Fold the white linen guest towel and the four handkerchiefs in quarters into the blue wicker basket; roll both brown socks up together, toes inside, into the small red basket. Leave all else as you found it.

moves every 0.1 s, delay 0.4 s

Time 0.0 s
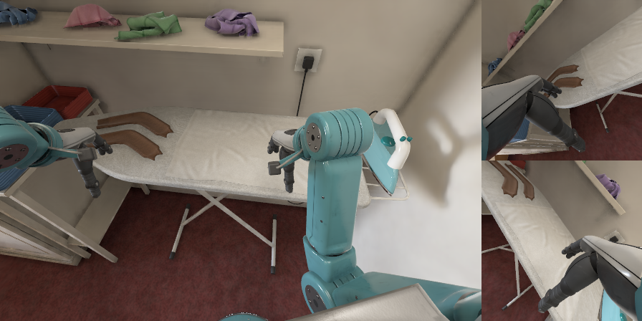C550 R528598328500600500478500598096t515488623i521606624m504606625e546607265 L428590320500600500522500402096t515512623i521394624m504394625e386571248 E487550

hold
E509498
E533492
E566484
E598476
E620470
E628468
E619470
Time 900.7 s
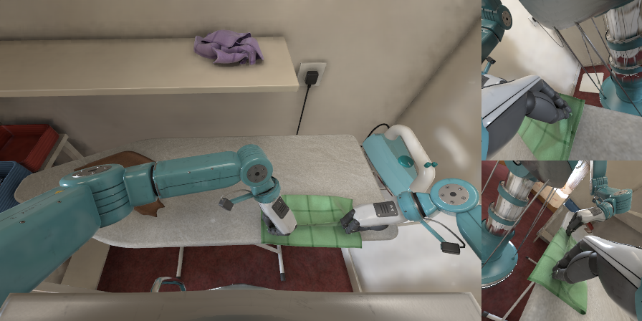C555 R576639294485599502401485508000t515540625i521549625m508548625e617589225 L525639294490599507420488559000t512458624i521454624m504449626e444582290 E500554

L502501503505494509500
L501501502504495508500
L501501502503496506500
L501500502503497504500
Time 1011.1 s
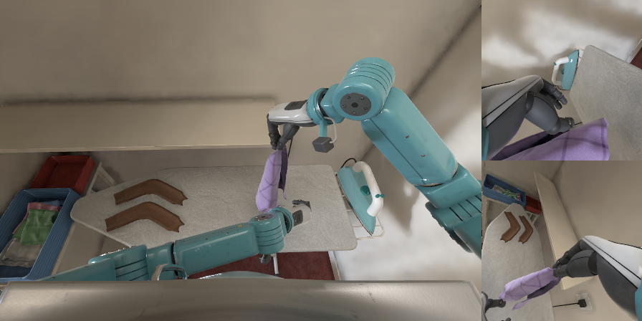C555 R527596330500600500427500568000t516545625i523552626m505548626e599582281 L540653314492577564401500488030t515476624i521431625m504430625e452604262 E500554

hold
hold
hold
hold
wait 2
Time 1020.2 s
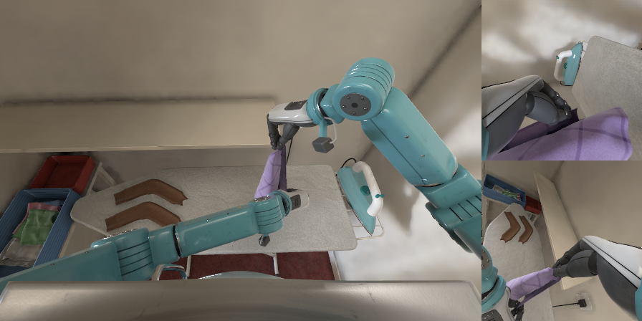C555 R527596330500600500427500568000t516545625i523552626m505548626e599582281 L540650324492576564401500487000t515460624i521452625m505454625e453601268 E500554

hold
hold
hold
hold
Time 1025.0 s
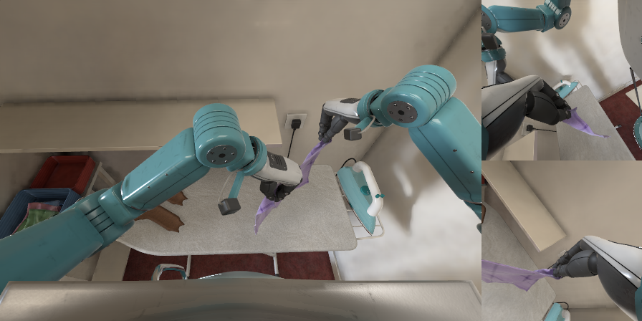C555 R557597337500600500470500595000t516545625i523552626m505548626e612581269 L523602300500600500402500481000t515460624i521452625m505454625e440592282 E500554

hold
hold
hold
hold
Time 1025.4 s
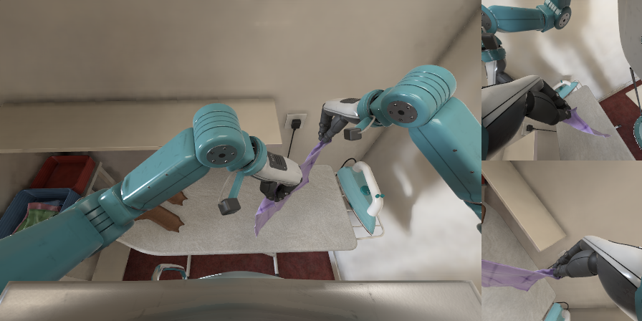C555 R557597337500600500470500595000t516545625i523552626m505548626e612581269 L523602300500600500402500481000t515460624i521452625m505454625e440592282 E500554

hold
hold
R500503499500499500500 L498499503499498500500
R500507497 L497497508499497500500e494493507
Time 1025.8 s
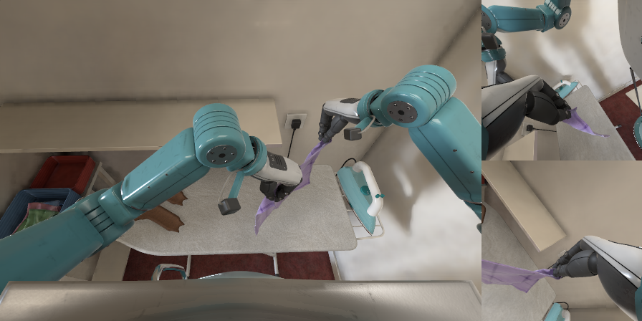C555 R557597337500600500470500595000t516545625i523552626m505548626e612581269 L523602300500600500402500481000t515460624i521452625m505454625e440592282 E500554

R500512495500498500500 L495495513500496500500e490488512
R499516493500497500500 L493494518500494500500e491489511
R498520491500496500500 L491493520500493500500e495493507
R498521490500495500500 L491492521500492500500
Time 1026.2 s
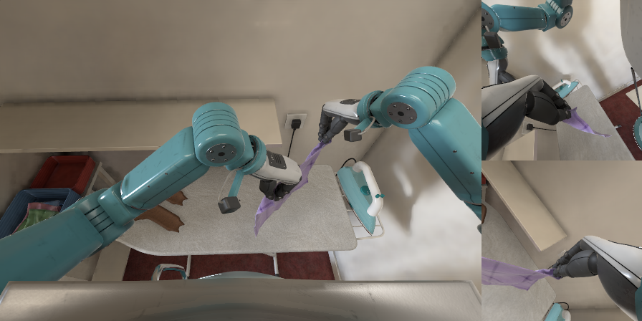C555 R557598336500600500469500595000t516545625i523552626m505548626e613581268 L522602301500600499402500479000t515460624i521452625m505454625e440592282 E500554

R498521490500495500500 L492494521500491500500
R498520490500496500500 L494495520500492501500e494490508
R497519491500496501500 L495496518500493500500e492486511
R496519491500496501500 L496497516500494500500e494490508
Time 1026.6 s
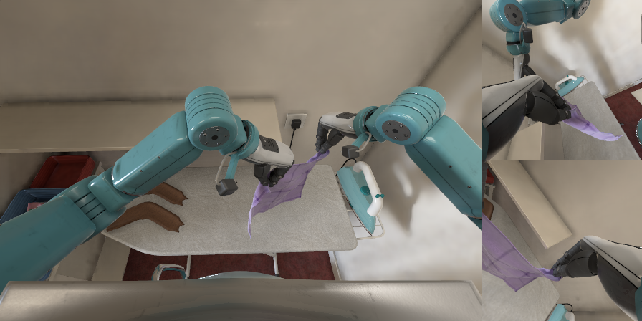C555 R557605334500600500465500594000t516545625i523552626m505548626e614583264 L520600307500600500404500472000t515460624i521452625m505454625e437588286 E500554

R494520490500496500500 L496498514500495500500
R493519490500496499500 L497498514501495500500
R492519490500496499500 L497498514501495500500
R490519490500496500500 L496498514500495500500
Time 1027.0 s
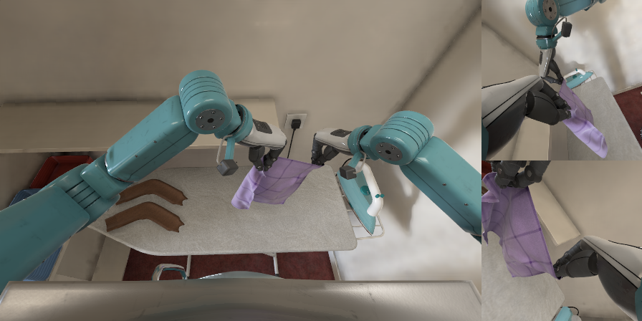C555 R555613329500600500459500591000t516545625i523552626m505548626e616584258 L517597316500600499408500461000t515460624i521452625m505454625e434584289 E500554

R488520490499496500500 L496497513500495500500
R487520490499496499500 L496496513501495500500
R486520489500496499500 L497496512502495500500
R486520489500496499500 L497496511502495500500
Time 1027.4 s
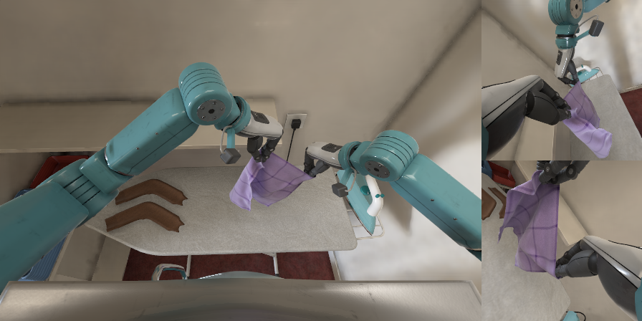C555 R551622325500600501453499588000t516546625i523552626m505548626e615587254 L516597322500600499411499454000t516460624i521452625m506454625e434582291 E500554

R487520489499496498500 L497495510501495500500
R488518490499497498500t503532484 L497494509501495500500
R491516492499498499500 L497494507502496500500
R495514493499498499500 L498494506m499511493
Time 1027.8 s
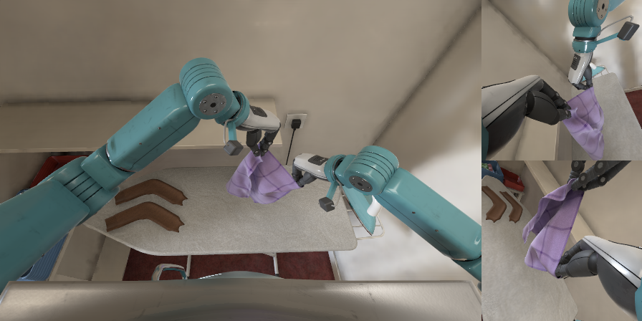C555 R544628321499600501448499585000t516547625i523553627m505548626e612590252 L515597327500600498414499448000t516460624i521452625m506453625e435581292 E500554

R499512494 L498493505502498500500
hold
R504509496
hold
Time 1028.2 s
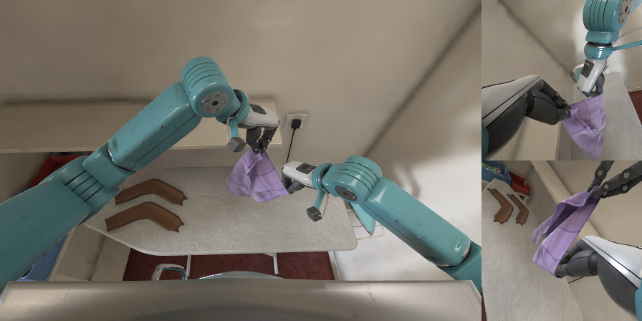C555 R538632318498600501445498583000t516547625i523554627m505548626e608594252 L515598328500600498417498445000t516460624i521452625m506453626e435581292 E500554

hold
R508512491498497496500t503530485i496476489m501489493
R512515487498495495500t501515493i497487494m500499496
R513515485499495495500t499489500i500504498m500512500
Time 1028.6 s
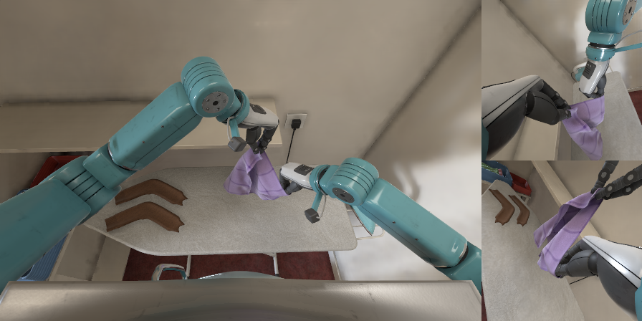C555 R537633318498600501444498583000t516547625i523554627m505548626e607594252 L515598329499600497417498444000t516460624i521452625m506453626e435581292 E500554

R512513485500494495500t498473502i499509499m500521502 L498491505
R511512485501493494500t498471503i499509497m501518501
R509511486501493495500t496464505i497507497m501517500
R505502491503494497500t498480500i499505498m501508500
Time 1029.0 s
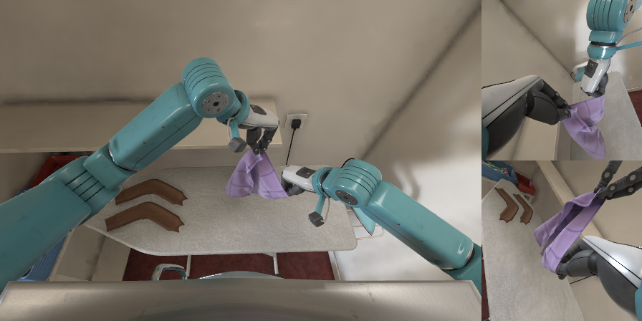C555 R539634316500600501441499581000t517553622i522560628m503546623e609593251 L515598328499600497417498444000t515459624i522451625m506452627e435581292 E500554

R504500492503494497500t499494500i500501500m500504501
R503500493502494497500t500501500
R503500494502494497500
R503500494503494497500i500499500m500499500
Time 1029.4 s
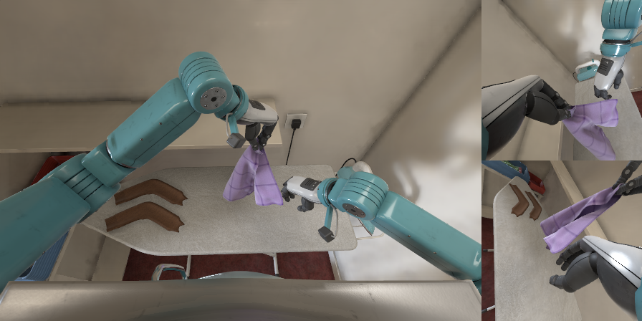C555 R543637311506600504434501575030t516525624i521571625m504569625e613591247 L514596330500600499418499443000t515459624i521451625m506452626e435580292 E500554

R503500494503494497500
R502500495502494498500
R501500496502494498500
R501500498502494497500
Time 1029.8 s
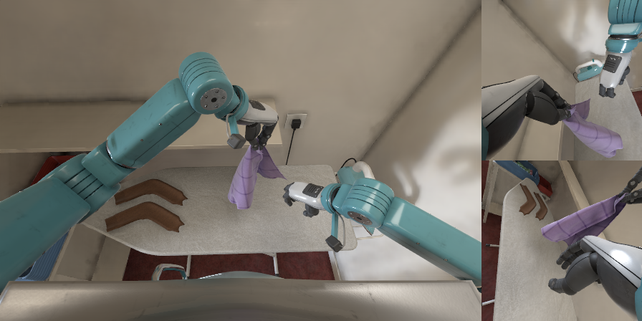C555 R544637308510599508427501568033t515523624i521570625m504571626e616589246 L514596330500600499418499443000t515459624i521451625m506452626e435580292 E500554

R501501499502495497500
R500500499502497499500
hold
hold
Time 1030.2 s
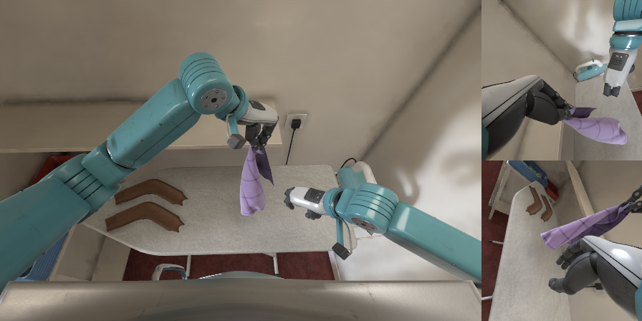C555 R545637306513598513421502562032t515523624i521570625m504570626e618587245 L514596330500600499418499443000t515459624i521451625m506452626e435581292 E500554

hold
hold
hold
hold
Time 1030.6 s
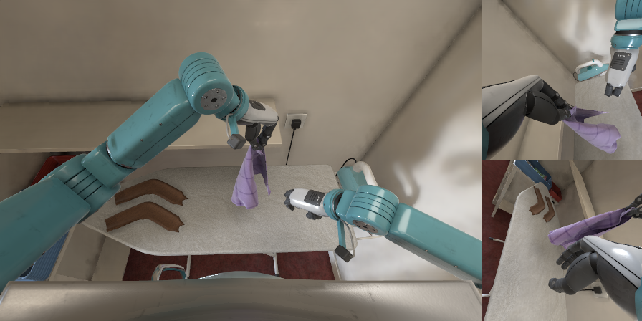C555 R545637306514598516419502558032t515523624i521570625m504570626e619586245 L514596330500600499418499443000t515459624i521451625m506452626e435581292 E500554

hold
hold
hold
hold
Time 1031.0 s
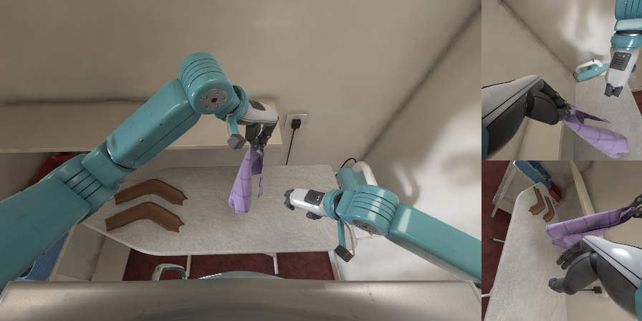C555 R545637306514598516419502559032t515523624i521570625m504570626e619586245 L514596330500600499418499443000t515459624i521451625m506452626e435580292 E500554

hold
hold
hold
hold
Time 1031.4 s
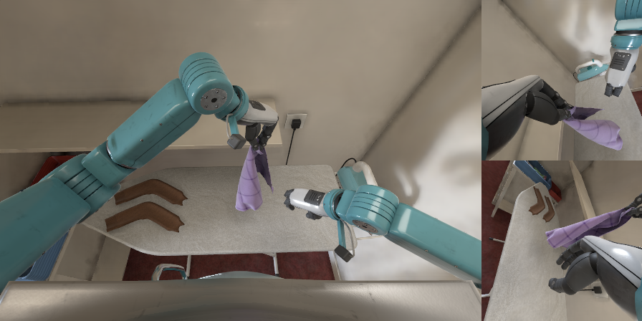C555 R545637306514598516419502559032t515523624i521570625m504570626e619586245 L514596330500600499418499443000t515459624i521451625m506452626e435581292 E500554

hold
hold
hold
hold
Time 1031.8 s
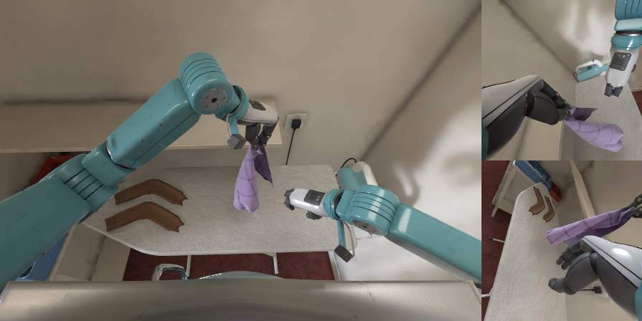C555 R545637306514598516419502559032t515523624i521570625m504570626e619586245 L514596330500600499418499443000t515459624i521451625m506452626e435581292 E500554

hold
hold
hold
hold
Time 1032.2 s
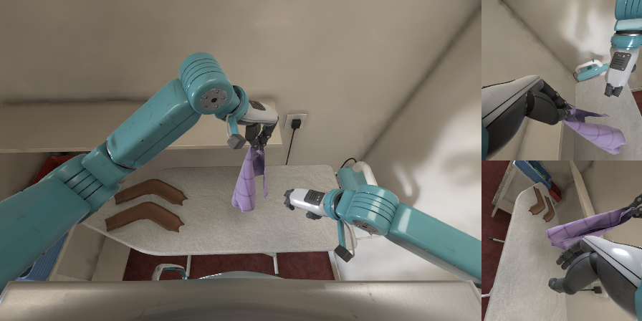C555 R545637306514598516419502559032t515523624i521570625m504570626e619586245 L514596330500600499418499443000t515459624i521451625m506452626e435581292 E500554

hold
hold
hold
hold
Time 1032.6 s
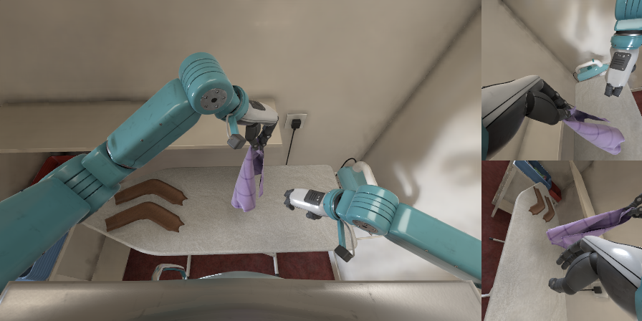C555 R545637306514598516419502559032t515523624i521570625m504570626e619586245 L514596330500600499418499443000t515459624i521451625m506452626e435581292 E500554

hold
hold
hold
hold
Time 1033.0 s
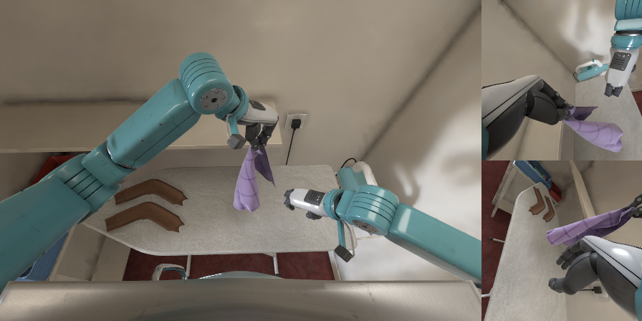C555 R545637306514598516419502559032t515523624i521570625m504570626e619586245 L514596330500600499418499443000t515459624i521451625m506452626e435581292 E500554

hold
hold
hold
hold
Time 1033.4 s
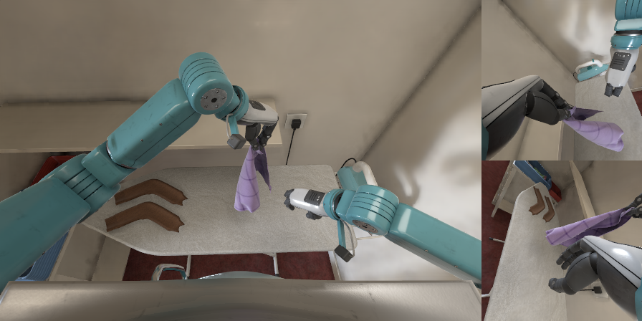C555 R545637306514598516419502559032t515523624i521570625m504570626e619586245 L514596330500600499418499443000t515459624i521451625m506452626e435581292 E500554

hold
hold
hold
hold
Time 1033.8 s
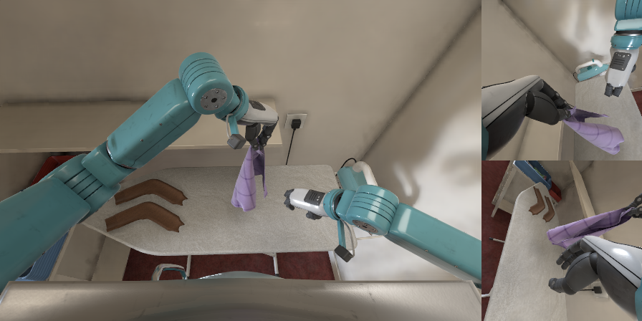C555 R545637306514598516419502559032t515523624i521570625m504570626e619586245 L514596330500600499418499443000t515459624i521451625m506452626e435581292 E500554

hold
hold
hold
hold
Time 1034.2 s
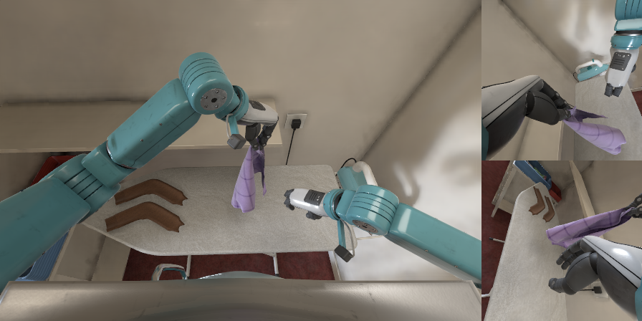C555 R545637306514598516419502559032t515523624i521570625m504570626e619586245 L514596330500600499418499443000t515459624i521451625m506452626e435581292 E500554

hold
hold
hold
hold
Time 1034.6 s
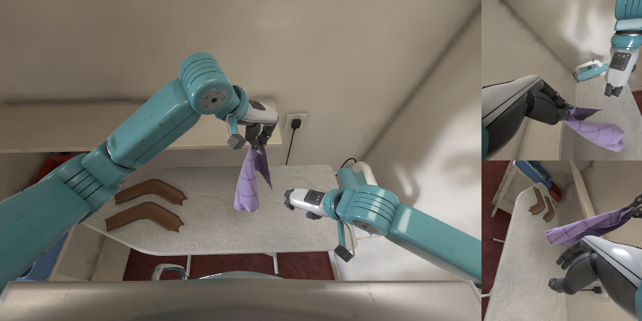C555 R545637306514598516419502559032t515523624i521570625m504570626e619586245 L514596330500600499418499443000t515459624i521451625m506452626e435581292 E500554

hold
hold
hold
hold
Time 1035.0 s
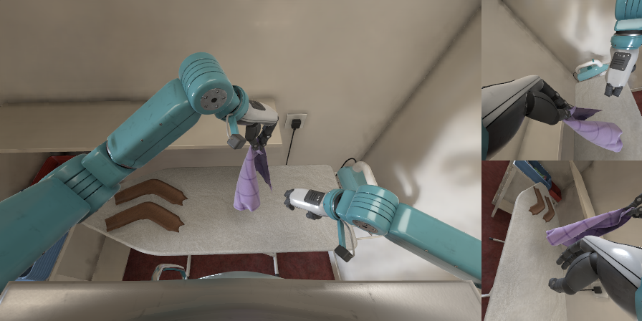C555 R545637306514598516419502559032t515523624i521570625m504570626e619586245 L514596330500600499418499443000t515459624i521451625m506452626e435581292 E500554

hold
hold
hold
hold
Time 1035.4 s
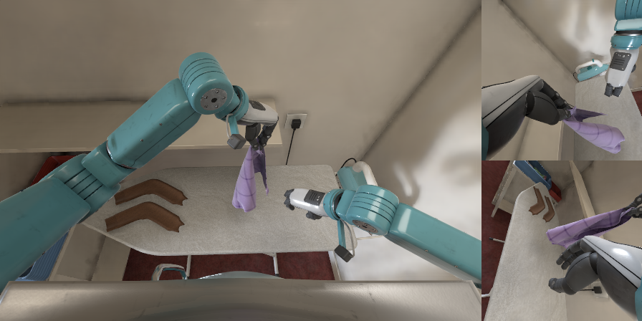C555 R545637306514598516419502559032t515523624i521570625m504570626e619586245 L514596330500600499418499443000t515459624i521451625m506452626e435581292 E500554

hold
hold
hold
hold
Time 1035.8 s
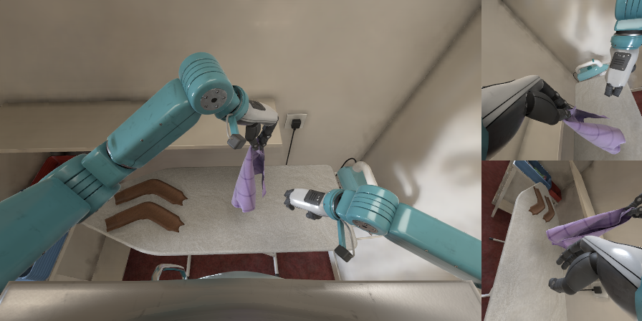C555 R545637306514598516419502559032t515523624i521570625m504570626e619586245 L514596330500600499418499443000t515459624i521451625m506452626e435581292 E500554

hold
hold
hold
hold
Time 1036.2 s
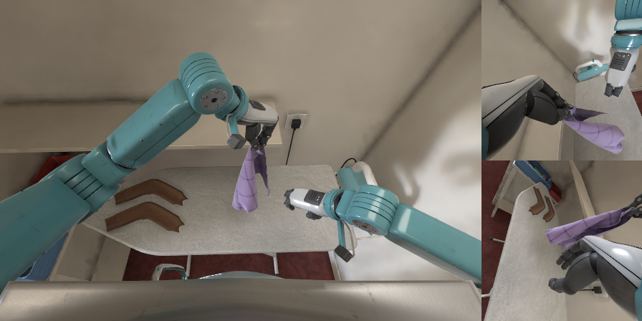C555 R545637306514598516419502559032t515523624i521570625m504570626e619586245 L514596330500600499418499443000t515459624i521451625m506452626e435581292 E500554

hold
hold
hold
hold
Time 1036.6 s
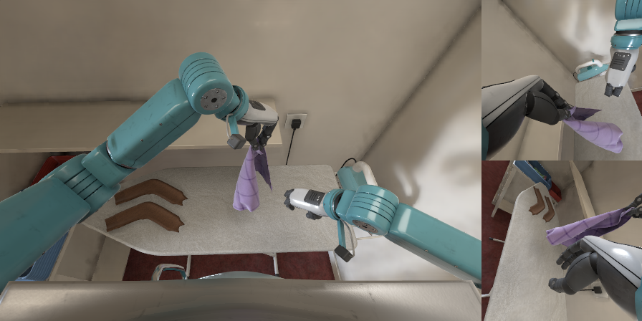C555 R545637306514598516419502559032t515523624i521570625m504570626e619586245 L514596330500600499418499443000t515459624i521451625m506452626e435581292 E500554

hold
hold
hold
hold
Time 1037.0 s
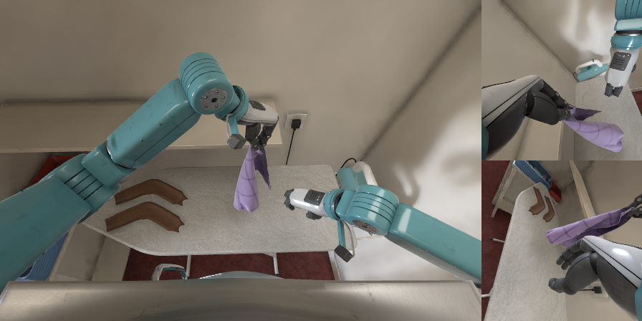C555 R545637306514598516419502559032t515523624i521570625m504570626e619586245 L514596330500600499418499443000t515459624i521451625m506452626e435581292 E500554

hold
hold
hold
hold
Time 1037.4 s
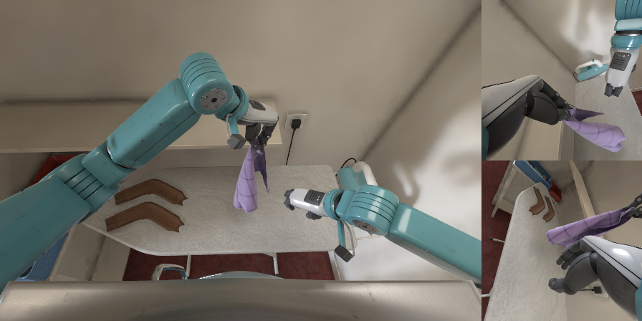C555 R545637306514598516419502559032t515523624i521570625m504570626e619586245 L514596330500600499418499443000t515459624i521451625m506452626e435581292 E500554

hold
hold
hold
hold
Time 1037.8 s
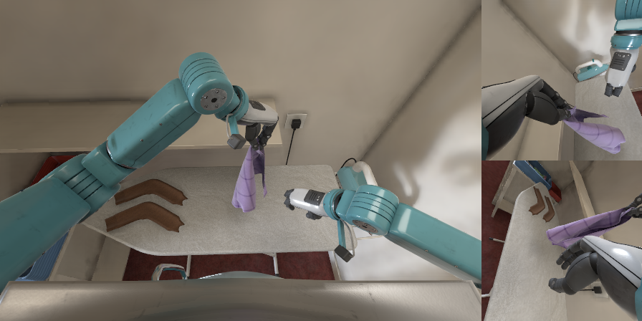C555 R545637306514598516419502559032t515523624i521570625m504570626e619586245 L514596330500600499418499443000t515459624i521451625m506452626e435581292 E500554

hold
hold
hold
hold
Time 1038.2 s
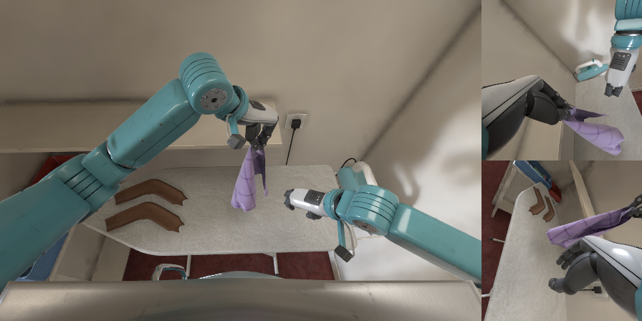C555 R545637306514598516419502559032t515523624i521570625m504570626e619586245 L514596330500600499418499443000t515459624i521451625m506452626e435581292 E500554

hold
hold
hold
hold
